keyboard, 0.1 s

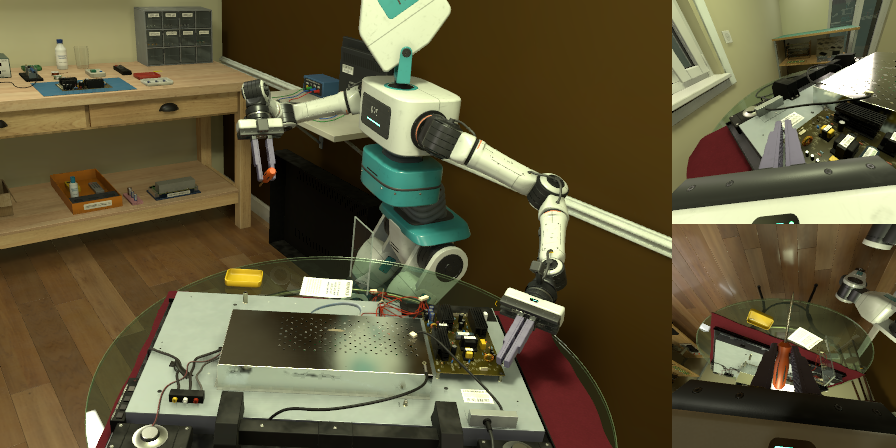R -160 639 1693, 20 82 -54, 93 0 36, 26. L 399 771 1061, -54 38 -75, -81 0 58, 5. Base. Camera 888, 3 42 91, 100 -6 0

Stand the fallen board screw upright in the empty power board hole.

R> x25 L> d1 f4 w1 x5
